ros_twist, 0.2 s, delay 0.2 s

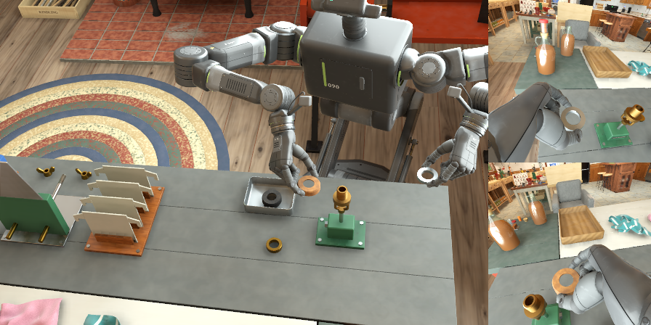R 532 54 226, 8 66 -74, 99 -12 -1, 31, tips 15 16 124, 15 79 125, 6 45 63, -10 43 57, -22 41 52. L 403 318 232, 31 -60 -74, -89 -46 0, 26, tips 15 -19 124, 16 -75 125, 6 -45 62, -10 -43 56, -22 -42 51. Camera 1373 434 1329, -56 -37 -74, -45 89 -10

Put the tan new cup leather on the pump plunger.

right_twist: {linear: {x: -0.051, y: 0.112, z: -0.016}, angular: {x: 0.01, y: 0.03, z: 0.16}}
right_gripper: {position: 0.017}
right_thumb: {thumb_x: 0.000, thumb_y: 0.000, thumb_z: 0.000}
right_index: {index_x: 0.000, index_y: 0.000, index_z: 0.000}
right_middle: {middle_x: 0.000, middle_y: 0.000, middle_z: 0.000}
right_ring: {ring_x: 0.000, ring_y: 0.000, ring_z: 0.000}
right_little: {little_x: 0.000, little_y: 0.000, little_z: 0.000}
left_twist: {linear: {x: 0.000, y: 0.002, z: 0.000}, angular: {x: 0.00, y: 0.00, z: 0.00}}
left_gripper: {position: 0.011}
left_thumb: {thumb_x: 0.000, thumb_y: 0.000, thumb_z: 0.000}
left_index: {index_x: 0.000, index_y: 0.000, index_z: 0.000}
left_middle: {middle_x: 0.000, middle_y: 0.000, middle_z: 0.000}
left_ring: {ring_x: 0.000, ring_y: 0.000, ring_z: 0.000}
left_little: {little_x: 0.000, little_y: 0.000, little_z: 0.000}
